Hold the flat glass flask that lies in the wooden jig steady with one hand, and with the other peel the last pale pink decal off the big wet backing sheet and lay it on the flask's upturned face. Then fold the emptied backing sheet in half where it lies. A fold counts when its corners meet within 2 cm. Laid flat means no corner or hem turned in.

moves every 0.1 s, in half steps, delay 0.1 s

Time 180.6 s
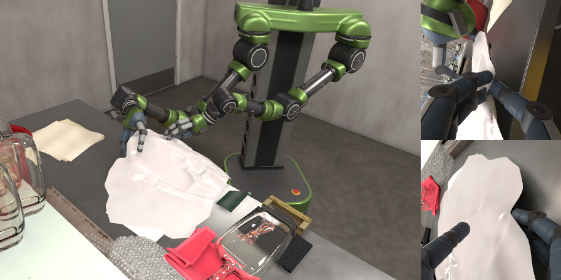C533 R450650453515559420435567537049t500466645i512533647m488533647e495670544 L475651480414524455506592538000t500505647i512494648m488495648e591645545

hold
hold
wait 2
R499500511501494497500t500502500i500497500m500497500
R497502518501486497500t500505500i500494500m500495500
R497504522501480496500m500495500
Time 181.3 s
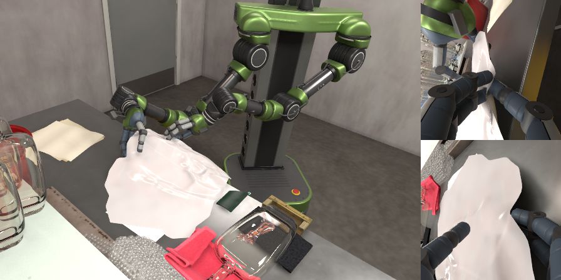C533 R449651453516559421435567536048t500467645i512532647m488532647e495669544 L475651480414524455506592538000t500505647i512494648m488495648e591646545

R497504524501478496500t500505500i500494500m500495500
R499502523503478495500t500505500i500494500m500495500
R501502523503480495500t500505500i500494500m500495500
R500500519503482497500t500504500i500494500m500495500
R499500515501486497500t500504500i500494500m500495500
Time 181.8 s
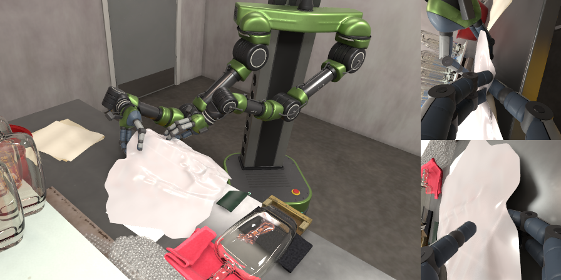C533 R449652458530559425433569528032t500475645i512523647m488524647e491665544 L475651480414524455506592538000t500505647i512494648m488495648e591646545

R497500511t500504500i500494500m500495500
R496500508t500504501i500494500m500495500
R496500506500498500500t500504501i500494500m500495500
R496500506t500505500i500494500m500495500
R496500506t500506500i500494500m500495500
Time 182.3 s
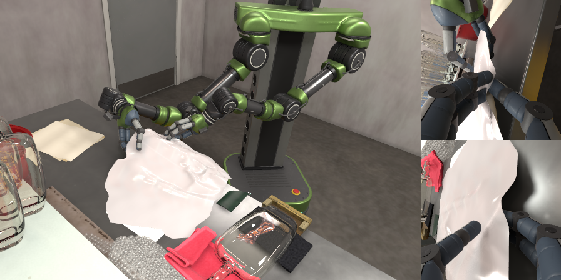C533 R448652460534559427432569525018t500480646i512514647m488517647e488663543 L475651480414524455506592538000t500505647i512494648m488495648e591646545

R495500504t500506500i500494500m500495500
R495498504t500506500i500494500m500495500
R495498504t500506500i500493500m500494500
Rt500506499i500493499m500494499
R497496505t500506500i500493499m500494500
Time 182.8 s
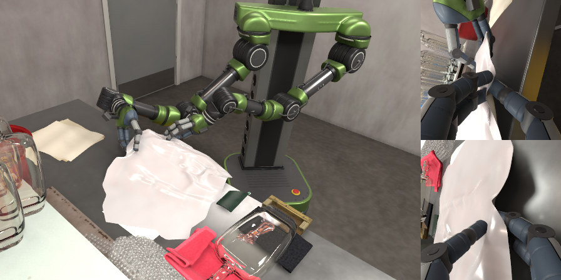C533 R447653460534559427432569524003t500488646i512507648m488510647e487662543 L475651480414524455506592538000t500505647i512494648m488495648e591646545

Rt500507499m500495500
Rt500507499m500495500
R501496502t500502499m500495500
Rt500506498i500494498m500497499
Rt500511495i500490496m500494497
Rt500516492i500487494m500491495
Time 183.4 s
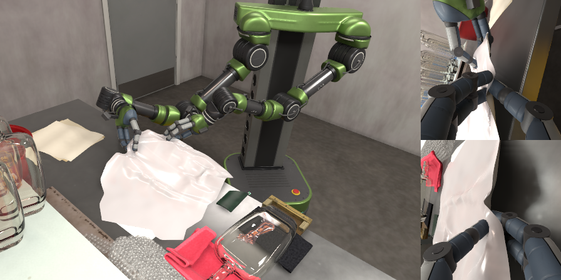C533 R447653460534559427432569524000t500491647i512504648m488504647e487662544 L475651480414524455506592538000t500505647i512494648m488495648e591645545

Rt500517492i500486494m500490495
Ri500486493
hold
hold
hold
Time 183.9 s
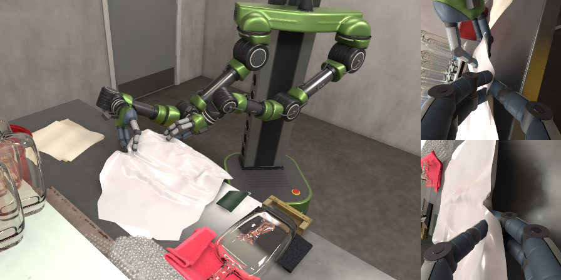C533 R447653460534559427432569524000t500492646i512504648m488503646e487662544 L475651480414524455506592538000t500505647i512493648m488495648e591645545

L501498504
R495498504500502500500 L497498503
R490498508500506500500 L492498502
R484498509500508500500 L490498501
R482498510500510500500 L488496502
R482496510500510500500 L488496502
R482496510500510500500 L488496502
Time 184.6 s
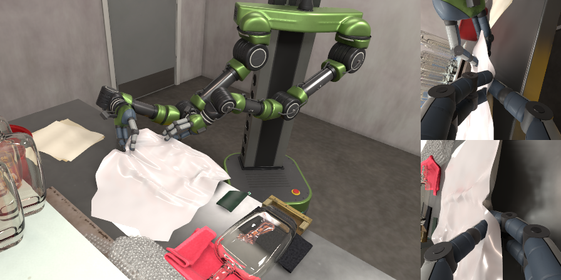C533 R444653461531559426433569527000t500493646i512504648m488503646e487662545 L473651480414524455506592538000t500505647i512494648m488495648e590644544

R482498510500510500500 L490498501
R483498512500508500500 L490498501
R483498512500508500500 L490498501
R483498512500508500500 L488496502
R484498509500510500500 L490498503
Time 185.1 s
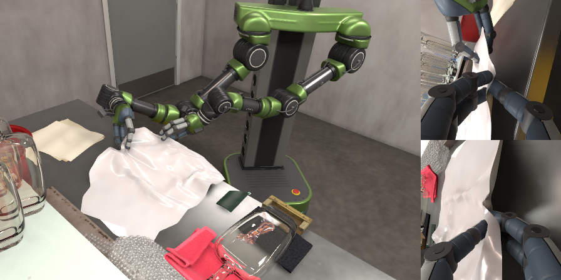C533 R440653463527559424435569531000t500493646i512504648m488503646e487663546 L470651479414524455506592538000t500505647i512494648m488495648e588640544

R484498509500510500500 L490498503
L494498502
hold
hold
R501496502
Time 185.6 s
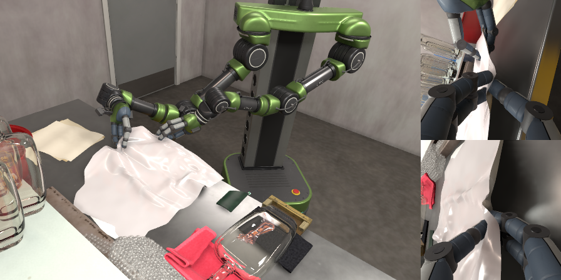C533 R437653464523559423437569535000t500493646i512504648m488503646e487663547 L468651479414524455506592538000t500505647i512494648m488494648e587637544

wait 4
L506496504t500486493m500511495
L508496506t500495496i500503497m500503497
L513496506t500512499i500489499m500489499
L515496508t500522499i500481499m500479499
L524494509t500524499i500478500m500478499
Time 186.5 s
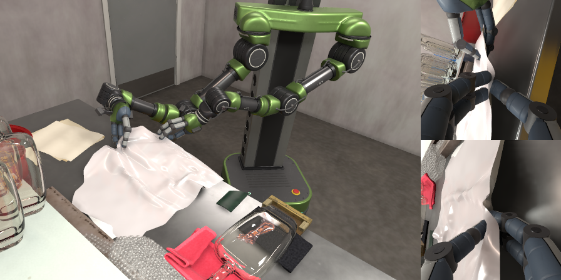C533 R437652464523559423437569535000t500493646i512504648m488503646e486663548 L469651480414524455506592538002t500509646i512490646m488490647e587638544

L531494511t500516500i500485500m500485500
R507490502502500506500 L542496514i500493500
R511484503504500511500 L551498513t500502500m500498500
R516478503507500516500 L558500509499498503500
R516476503510500518500 L565502500497496503500
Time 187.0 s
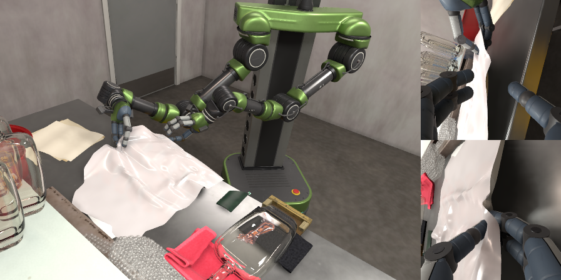C533 R438651464521561423435567536000t500493646i512504648m488503646e487663547 L476651482414524455506592538040t500529646i512472647m488472647e591646545

R517474501511500520500 L575506486496492508500
R518472498511500522500 L584510475494490508500
R522470497512500525500 L590512466493488511500
R525466494516500529500 L594514461491486511500
R530462490517500532500 L594514461492486513500
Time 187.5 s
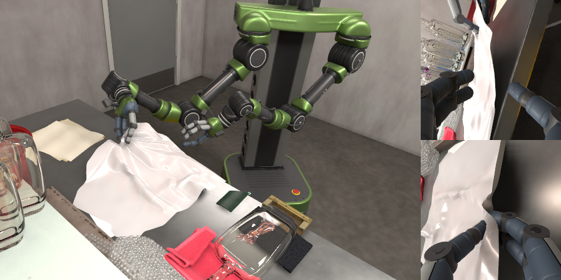C533 R441647464511569429426553541000t500493646i512504648m488503646e487663545 L492652477416519449499593536040t500529645i512472647m488472647e601659547

R532460488520500536500 L594514461492486513500
R537458484521500537500 L585512464493488511500
R538458481521500539500 L572510470494488508500
R541458478521500539500 L548506480496492506500
R543460478521500537500
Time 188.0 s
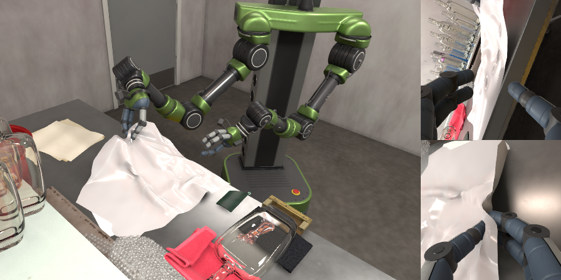C533 R447639461492579439415527546000t500493646i512504648m488502646e488660538 L509655470420510441489595531040t500529645i512472647m488472647e612670549

R546460474519500534500
R541468476515500527500
R529478484510500518500
hold
hold
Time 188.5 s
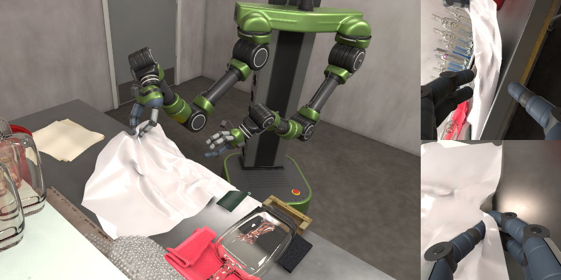C533 R454634456476582448412505548000t500493646i512504648m488502646e492657528 L511655469421509440488595530040t500529645i512472647m488472647e614672549

hold
R501498502498500501500
hold
hold
hold
hold
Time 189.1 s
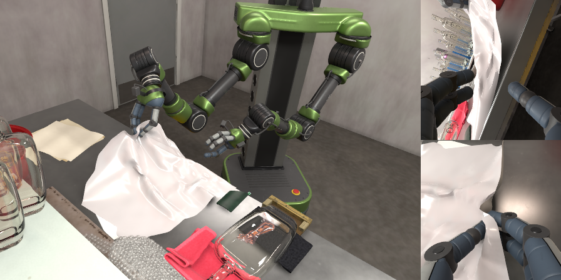C533 R454633456475582448412504548000t500493646i512504648m488502646e493657528 L511655469421509440488595530040t500529645i512472647m488472647e614672549

L501496502
R503500501e505498503 L501490502e500490500
Re508494506 L501480502e500480500
Re513488508 L503468503e500468500
Re514486512 L503460503e500460500
R501498504e517484513 L503456501e500458500
Re514484512 L501458502e499458498
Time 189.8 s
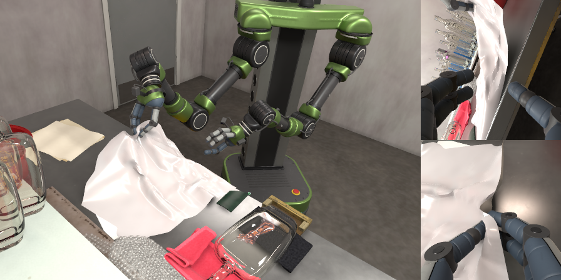C533 R454633456475582448412504548000t500493646i512504648m488502646e494655529 L511651469420509440488595530040t500529645i512472647m488472647e614668549

R501496502e511486509 L501466502e499466498
Re508490506 L501478502e499478498
hold
L503494501
hold
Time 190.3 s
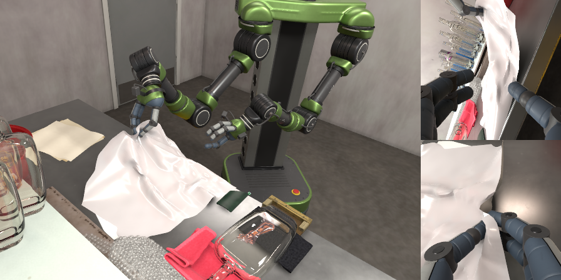C533 R454633456475582448412504548000t500493646i512504648m488502646e496653531 L511645469421509440488595530040t500529645i512472647m488472647e614662549

hold
L502498493511496507500t500505500i500495500m500495500
L503498482523490513500t500513500i500486500m500487500
L502498474533486519500t500521500i500479500m500479500
L503498470538484519500t500524500i500476500m500476500
L503498470538484521500
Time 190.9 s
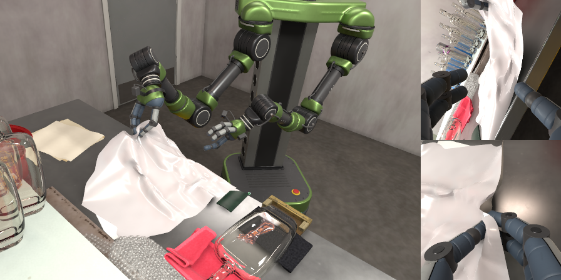C533 R454633456475582448412504548000t500493646i512504648m488502646e496653531 L511645466423511438482591538063t500541646i512461647m488461647e614661548

L503500470538484521500
L503498470538484521500
L505500469538486521500
L505498469538486521500
L503498470537486522500
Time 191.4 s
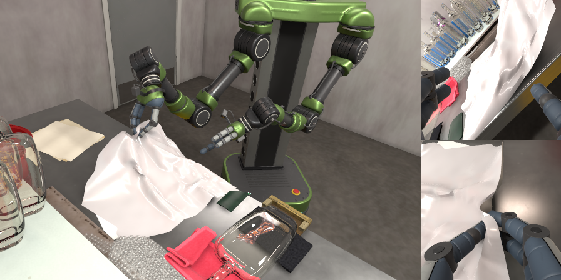C533 R454633456475582448412504548000t500493646i512504648m488502646e496653531 L511646460428518433464574558096t500558646i512444647m488444647e613658543

L503498470538484519500
L503498470538484519500
L503498470538484519500
L505500469538484521500
L505498469537484522500
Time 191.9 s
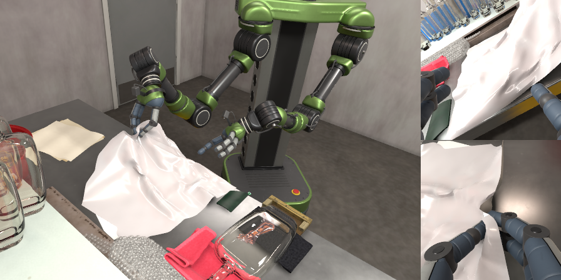C533 R454633456475582448412504548000t500493646i512504648m488502646e496653531 L512646453432526431449550570097t500558646i512444647m488444647e613654539

L505498469537484522500
L503498470536484520500
L501498470536484520500
L498502469533486517500
L495508466528490514500
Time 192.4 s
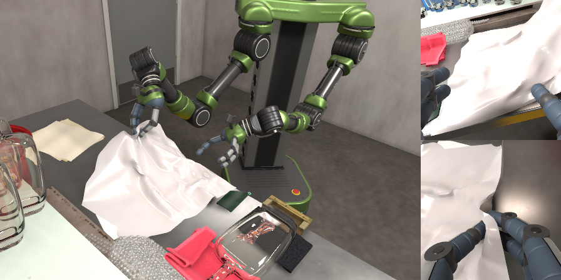C533 R454633456475582448412504548000t500493646i512504648m488502646e496653531 L512646446436534432435523573097t500558646i512444647m488444647e613650535

L484514457
L475522449508498506500
L467528444
L466530446
L474530458
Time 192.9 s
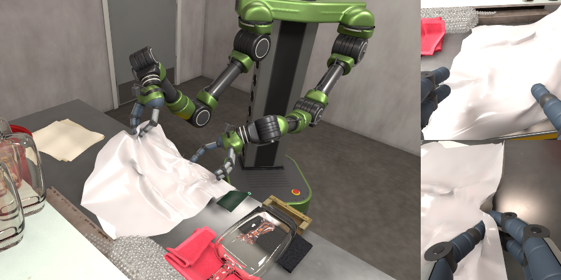C533 R454633456475582448412504548000t500493646i512504648m488502646e496653531 L508650437436539433431510572097t500558646i512444647m488444647e610640528

L482530472
L493528485
L498526494
L502526499
L503526503t500499500
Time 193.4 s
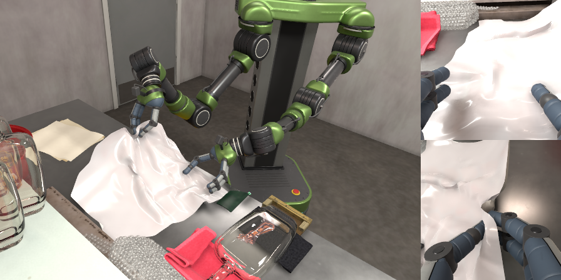C533 R454633456475582448412504548000t500493646i512504648m488502646e496653531 L504656430436538433431510572097t500558646i512444647m488444647e606627523

L503518503
hold
hold
hold
hold
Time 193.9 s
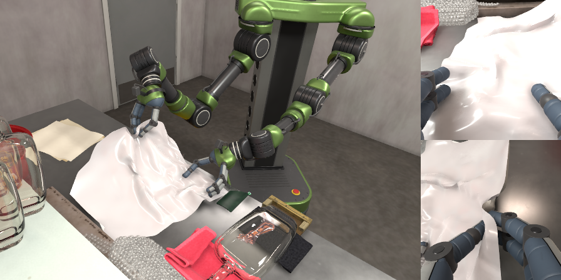C533 R454633456475582448412504548000t500493646i512504648m488502646e496653531 L504659430436538433431509572097t500558645i512444647m488444647e605625522

L504504505
hold
R501496504 L503504510499498498500
R501496508497502499500 L504504518499496498500t500499500
R500494513495504497500 L505504528499494498500
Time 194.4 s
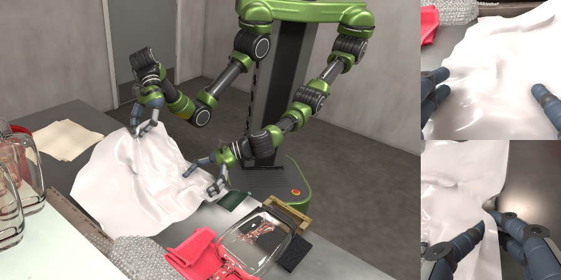C533 R454633456475582448412504548000t500493646i512504648m488502646e496653531 L504659431436538433431509571097t500558645i512444647m488444647e606626522

R501494516494504496500 L505504534499494498500
R501492516494504496500 L504504537499492498500
R501492515494504496500 L504504537499492498500
R501492515492504494500 L504504537499492498500
R499492515492504494500 L504502537499494498500
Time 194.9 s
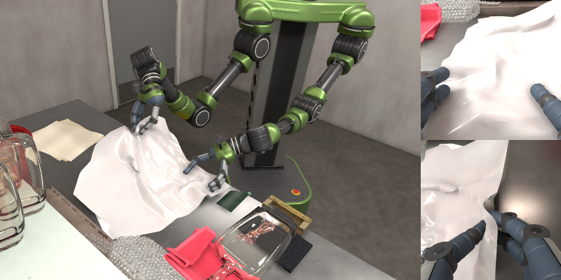C533 R454632459476580446414508550000t500493646i512504648m488502646e496654533 L504659436440538430427509568096t500557645i512444647m488443647e607638528

R499492517492504496500 L502502537499494498500
R501492516492504496500 L502502537499492498500
R508490510494504500500 L502502531
R520482498494504508500 L503502522t500501501
R533474485497502518500
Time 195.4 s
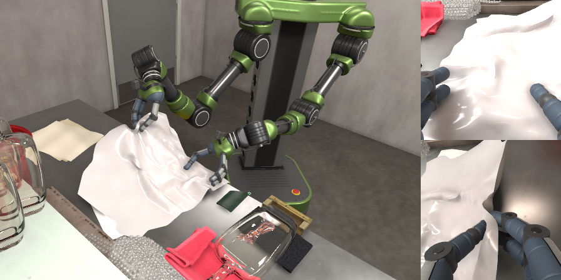C533 R454631461476578442416513552000t500493646i512504648m488502646e496656536 L505659442443538427424509564096t500556645i512444647m488443647e608646534

R541470476497502524500 Lt500502500
R544470473498500526500
R546474472499500528500 Lt500503499
R548476472500500527500
R548480472502500527500
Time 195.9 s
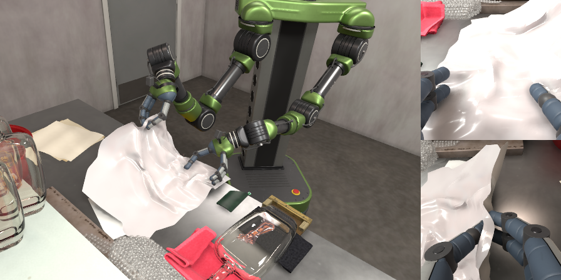C533 R462626456463572441415500553000t500493646i512504648m488502646e501657532 L505659443443538427424509564095t500556646i512444647m488443647e608647535

R550480471502500527500 Lt500504499
R548482472502498525500
R541486476501498521500
R527490485
R515494493500500506500
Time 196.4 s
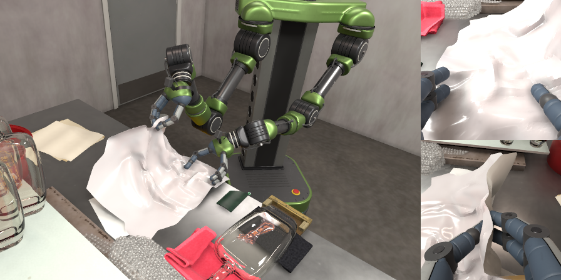C533 R470622450452566442416484552000t500493646i512504648m488502646e508658526 L505659443444538427424509564097t500558645i512444647m488443647e608647535

hold
R503498501
hold
hold
hold
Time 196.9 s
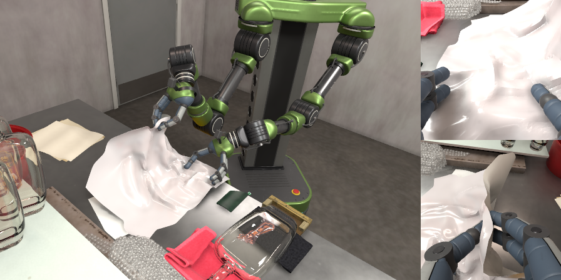C533 R471622450451565442416483552000t500493646i512504648m488502646e510658525 L505659443443538427424509564097t500558645i512444647m488443647e608647535

hold
Lt500503500
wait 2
L501504504
R501500502e504498505 Le498490501
Re507494508 Le498484501
Re513492513 Le499474503
Re516488518 L499506504t500502500e499468503
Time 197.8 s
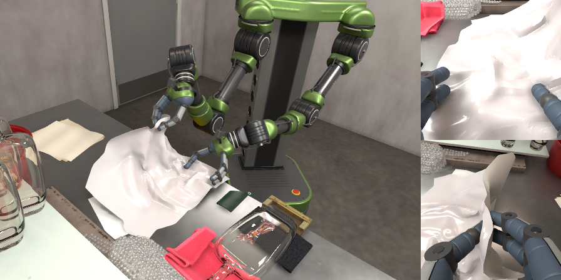C533 R471622450451565442416483552000t500493646i512504648m488502646e510657525 L505659443443538427424509564097t500558646i512444647m488443647e609646535

R503500501e518484522 Le499460503
Re521482525 Le499454503
Re521478527 Lt500501499e498448501
Re524476528 Le498444501
Re524474528 Le497442499
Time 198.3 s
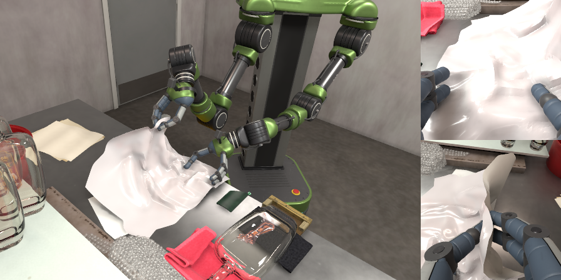C533 R471622450451565442416483552000t500493646i512504648m488502646e513654529 L505659443443538427424509564097t500558646i512444647m488443647e609639536

Re522474529 Le496440499
Re522472529 L502504506e495438497
R501498502e521472527 Le494436496
Re518472524 Le492440494
Re517476520 Lt500501500e492446494
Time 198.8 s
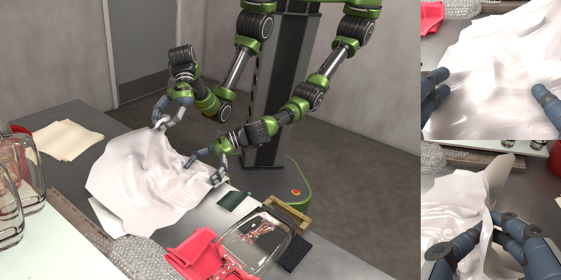C533 R471622450451565442416483552000t500493646i512504648m488502646e518649535 L505659443443538427424509564097t500558645i512444647m488443647e609627535

Re513480515 L501502504e492456494
R503498501 Le494466494
Lm500500499
hold
Lt500501501
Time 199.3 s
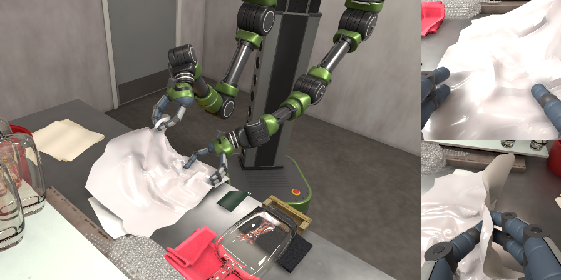C533 R471622450451565442416483552000t500493646i512504648m488502646e520645538 L505659443443538427424509564097t500558645i512444647m488444646e608620534

hold
Lm500500501
hold
hold
hold
R515494489511500503500 L502506506499498496500t500501499
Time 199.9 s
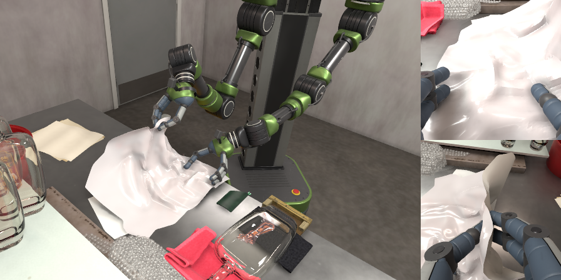C533 R471622450451565442416483552000t500493646i512504648m488502646e520645538 L505659443443538427424509564097t500558646i512444647m488443647e608619534

R528490476522500503500 L500510506t500499500i500502500m500502500
R543488465531502505500 Lt500495500i500505500m500505500
R548490461535502505500 L502510506501500496500t500494501i500506501m500506501
R550494460534504508500 Lt500496500i500504500m500504500
R551496462531504511500 Lm500503500
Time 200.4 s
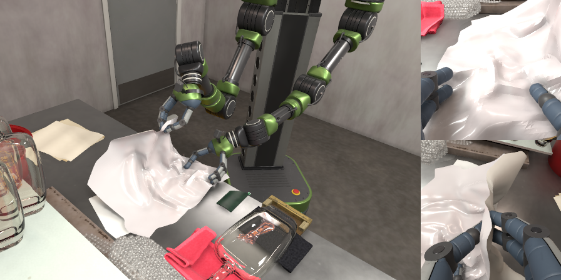C533 R477621445448572454417472549000t500493646i512504648m488502646e521641530 L504659443444538427423509564091t500556646i512448647m488447647e607619535

R551500464525504513500 Lt500498500m500502500
R552504466524504515500 Lm500502500
R553510468522504516500
R553512468521504518500
R553516468518504517500 Lm500501500
